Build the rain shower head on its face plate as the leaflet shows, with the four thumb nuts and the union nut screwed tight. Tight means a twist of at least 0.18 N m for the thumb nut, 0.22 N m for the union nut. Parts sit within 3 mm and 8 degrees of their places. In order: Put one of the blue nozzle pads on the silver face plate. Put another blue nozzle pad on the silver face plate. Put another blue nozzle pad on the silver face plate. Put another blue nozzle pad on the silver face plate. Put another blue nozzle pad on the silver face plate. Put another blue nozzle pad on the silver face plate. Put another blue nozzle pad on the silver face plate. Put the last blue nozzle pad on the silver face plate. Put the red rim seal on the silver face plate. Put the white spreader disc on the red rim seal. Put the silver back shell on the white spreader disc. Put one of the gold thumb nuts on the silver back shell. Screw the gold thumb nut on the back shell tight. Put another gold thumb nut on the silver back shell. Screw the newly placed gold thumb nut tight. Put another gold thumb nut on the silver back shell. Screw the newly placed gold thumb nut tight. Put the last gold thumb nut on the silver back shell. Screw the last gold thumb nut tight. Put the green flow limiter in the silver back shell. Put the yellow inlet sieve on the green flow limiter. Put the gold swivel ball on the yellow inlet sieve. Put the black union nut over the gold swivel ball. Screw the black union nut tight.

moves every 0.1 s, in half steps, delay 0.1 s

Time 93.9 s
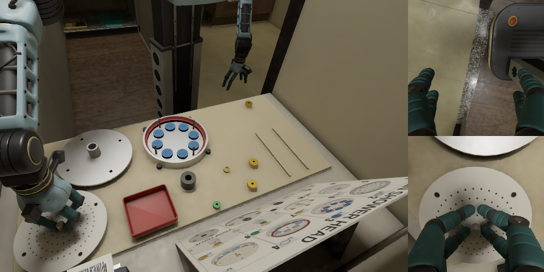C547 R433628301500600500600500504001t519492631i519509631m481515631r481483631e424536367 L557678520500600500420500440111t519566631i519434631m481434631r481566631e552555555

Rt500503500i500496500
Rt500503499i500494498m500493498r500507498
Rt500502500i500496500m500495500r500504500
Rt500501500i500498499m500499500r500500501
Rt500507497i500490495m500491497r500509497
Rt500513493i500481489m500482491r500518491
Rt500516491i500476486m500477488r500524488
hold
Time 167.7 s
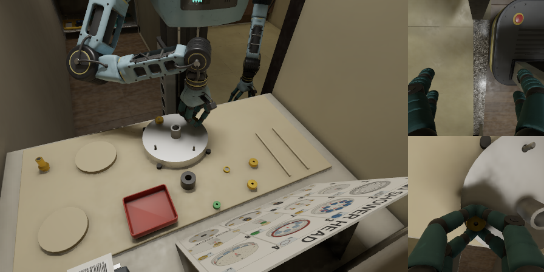C547 R502624381500600500421500439000t519495630i519505630m481508630r481495630e428587390 L568694502500600500409500458111t519566631i519434631m481434631r481566631e570570536

R499500501500358500500t500492501i500509501r500491501
R499500499500354500500t500497500i500504500r500496500
R499500499500354500500i500501500r500499500
R499500499500354500500t500501500r500501500
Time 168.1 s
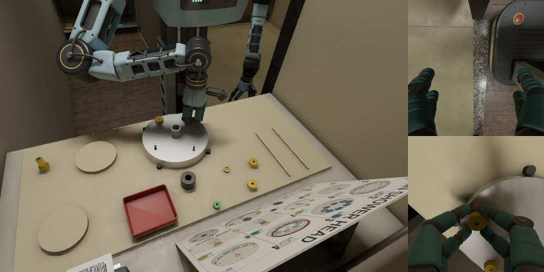C547 R502624382500600500490500401014t519485631i519515631m481514631r481485631e426581383 L568694502500600500409500458111t519566631i519434631m481434631r481566631e570570536

R500500500500354500500i500499500
R500498500500354500500
R500498500501354501500
R500500500501354501500
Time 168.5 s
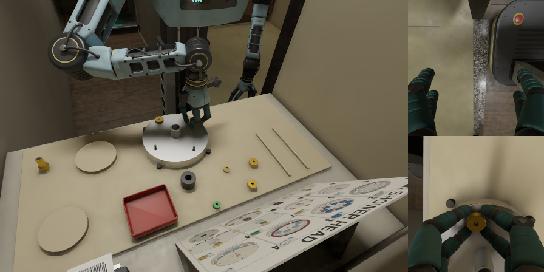C547 R502624382500600499570499429012t519486631i519514631m481514631r481486631e426575379 L568694502500600500409500458111t519566631i519434631m481434631r481566631e570570536

R499500501501354501500e503466476
R497500500500354500500
R497498500500354500500
R500498500500354500500
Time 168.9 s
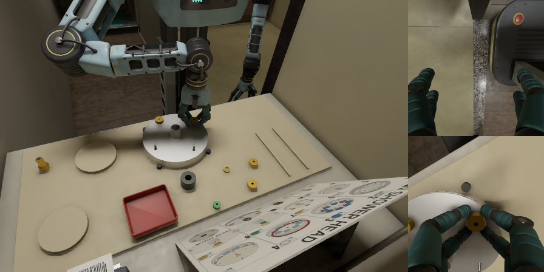C547 R502624382500600500600500509012t519486631i519514631m481514631r481486631e426570375 L568694502500600500409500458111t519566631i519434631m481434631r481566631e570570536

R500500500501352501500
R500500500501352501500
R499500501500354500500
R499500501500354500500
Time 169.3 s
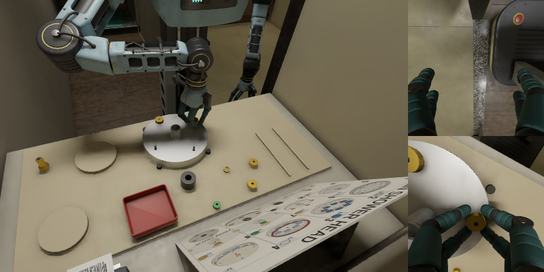C547 R502624381500600501556500583012t519486631i519514631m481514631r481486631e426566372 L568694502500600500409500458111t519566631i519434631m481434631r481566631e570570536

R500500500500354500500
R500498500500354500500
R500498500500354500500
R499498501499354499500
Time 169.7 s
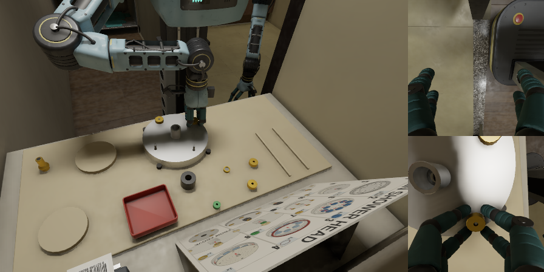C547 R502624381499600501472499596012t519486631i519514631m481514631r481486631e427562370 L568694502500600500409500458111t519566631i519434631m481434631r481566631e570570536

R499500501499354499500t500505500i500495500m500495500r500505500e505474488
R499500501500354500500
R499500501500362500500t500505500i500495500m500495500r500505500
R500500500500402500500t500505500i500495500m500495500r500505500
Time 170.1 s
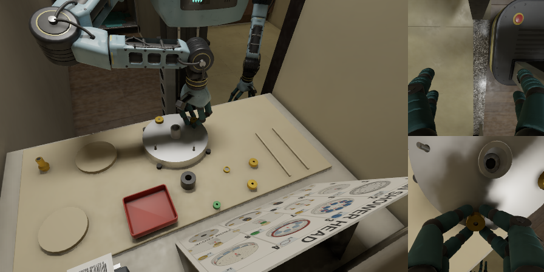C547 R502624382500600500408500539005t519489631i519511631m481511631r481489631e428558368 L568694502500600500409500458111t519566631i519434631m481434631r481566631e570571536

R500502500500456500500t500503500i500495500m500495500r500505500
R499500501500532500500t500501500i500499500m500497500r500501500
R499500501500592500500t500504498i500494497m500494497r500506497
R499500501500630500500t500508497i500489495m500489495r500511495
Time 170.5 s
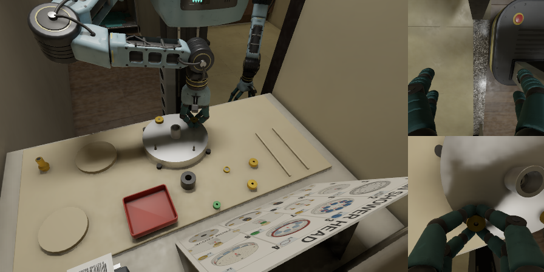C547 R502624381500600500400500505000t519493631i519508632m481508632r481492632e428557368 L568694502500600500409500458111t519566631i519434631m481434631r481566631e570570536

R500500500500644500500t500510496i500486494m500486493r500514494
R500500500500646500500r500513494
R500500500500648500500i500488494
R499500501500646500500
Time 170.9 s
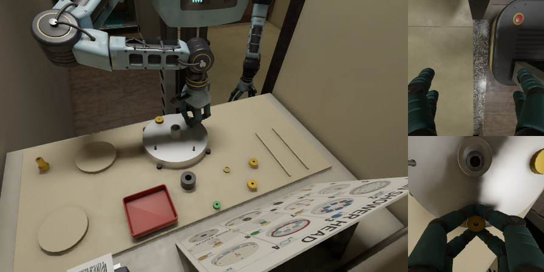C547 R502624381500600500435500576000t519494631i519506631m481506631r481495630e427560370 L568694502500600500409500458111t519566631i519434631m481434631r481566631e570570536

R499500501500646500500e496518510
R499500501500646500500
R499500501500648500500
R499500501500648500500
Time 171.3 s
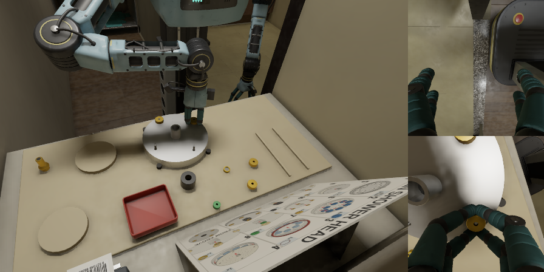C547 R502624382500600500517500599000t519494631i519505631m481506631r481495630e427564371 L568694502500600500409500458111t519566631i519434631m481434631r481566631e570570536

R497500500500646500500
R499500501500646500500
R499500501500646500500
R499500501500648500500
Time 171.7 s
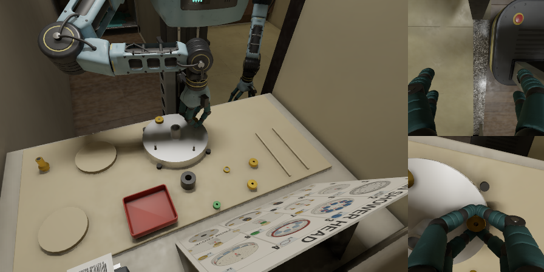C547 R502624381500600500587500550000t519494631i519506631m481506631r481495630e426568374 L568694502500600500409500458111t519566631i519434631m481434631r481566631e570570536

R499498501500648500500e497522516
R499498501500646500500
R499500501500646500500
R499500501499646499500
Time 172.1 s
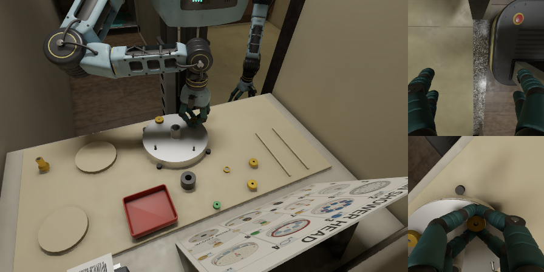C547 R502624381500600501593500464000t519494631i519506631m481506631r481495630e426573377 L568694502500600500409500458111t519566631i519434631m481434631r481566631e570570536

R499498501499646499500
R500498500499646499500i500490495
R500498500500648500500e503530524
R499498501500648500500
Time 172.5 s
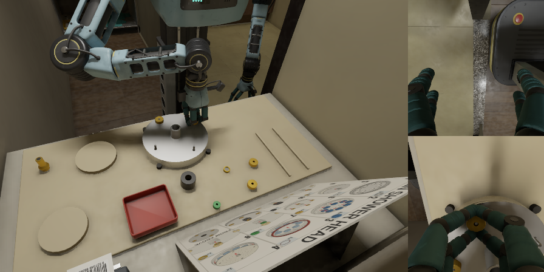C547 R502625381500600500532500405000t519497630i519504630m481504630r481497629e426578381 L568694502500600500409500458111t519566631i519434631m481434631r481566631e570570536

R499498501500646500500
R499498501499646499500
R499498501499638499500
R499496501500598500500t499503498i500495497m500494497r500505497
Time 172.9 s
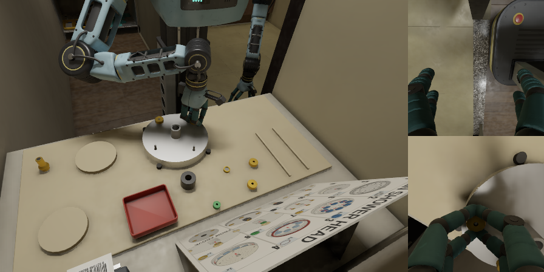C547 R502624381500600500447500415000t519496630i519503630m481504630r481497630e427584387 L568694502500600500409500458111t519566631i519434631m481434631r481566631e570570536

R500496500499552501500t499495500i500504500m500503500r500496500
Rt499490501i500510501m500510501r500490501
Rt499490501i500511502m500511501r500489502
Rt500492501i500511502m500510501r500489502
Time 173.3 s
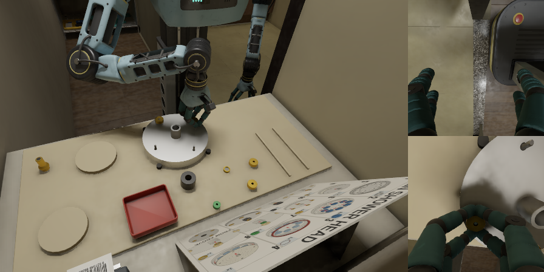C547 R502624381500600500416500446000t519492630i519506630m481507630r481494630e428588390 L568694502500600500409500458111t519566631i519434631m481434631r481566631e570570536

Rt500497500i500506501m500505500
Rt501500500i500502500m500501500r500498500
R499500501500490500500t500501500i500499500m500499500r500501500
R499500501500450500500
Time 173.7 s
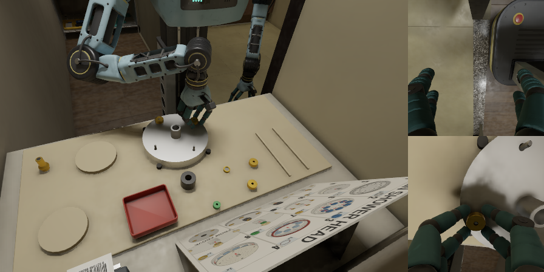C547 R502624381500600499416499446014t519485631i519516631m481515631r481484631e429588390 L568694502500600500409500458111t519566631i519434631m481434631r481566631e570570536

R499500501500404500500e488470468
R499498499500370500500
R499498499500358500500
R499498499501354501500
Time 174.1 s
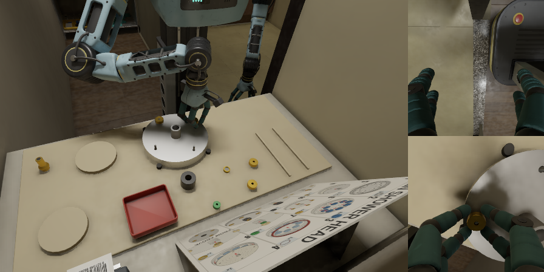C547 R502624382500600499449499414012t519486631i519514631m481514631r481486631e427584386 L568694502500600500409500458111t519566631i519434631m481434631r481566631e570571536

R499500501501354501500
R499500501503354500500
R500500500501354499500
R499500499500354500500
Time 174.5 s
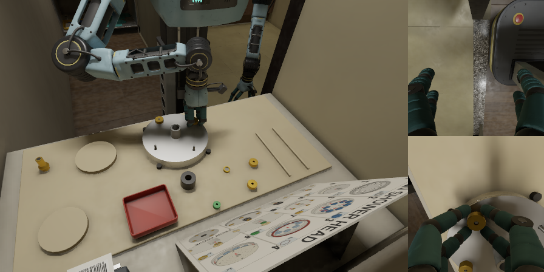C547 R502624382500600500533500406012t519486631i519514631m481514631r481486631e426578381 L568694502500600500409500458111t519566631i519434631m481434631r481566631e570570536

R499500499500354500500
R499500501501354501500
R499500501501354501500e501468477
R500500500500354500500
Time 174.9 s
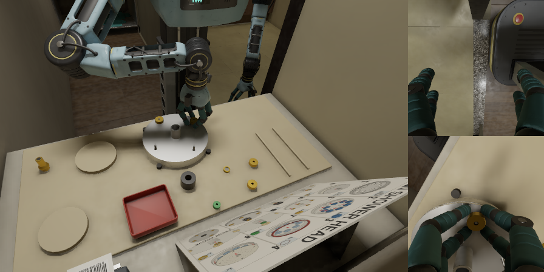C547 R502624381500600500594500466012t519486631i519514631m481514631r481486631e426573377 L568694502500600500409500458111t519566631i519434631m481434631r481566631e570571536

R500498500500354500500
R500498500500354500500
R499498501500354500500
R499500501500354500500
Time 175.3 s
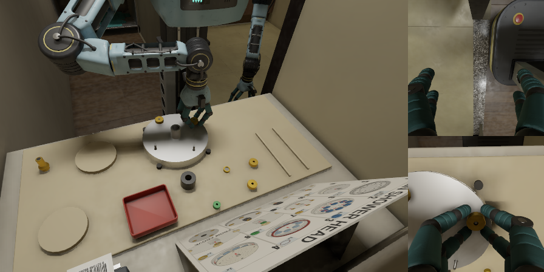C547 R502624381500600500586500551012t519486631i519514631m481514631r481486631e426568374 L568694502500600500409500458111t519566631i519434631m481434631r481566631e570571536

R499500501499352501500
R500500500499352501500
R500498500499354501500
R500498500500354500500
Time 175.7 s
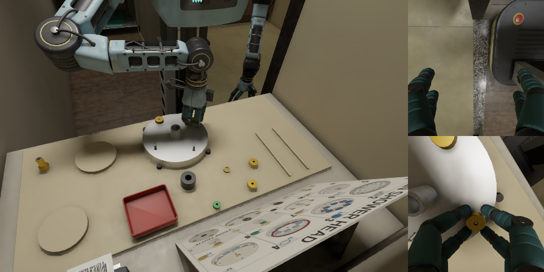C547 R502624382500600500515500599012t519486631i519514631m481514631r481486631e427564371 L568694502500600500409500458111t519566631i519434631m481434631r481566631e570570536

R499500501500354500500
R499500501500354500500e503472487
R499500501500354500500t500505500i500495500m500495500r500505500
R500498500500354500500
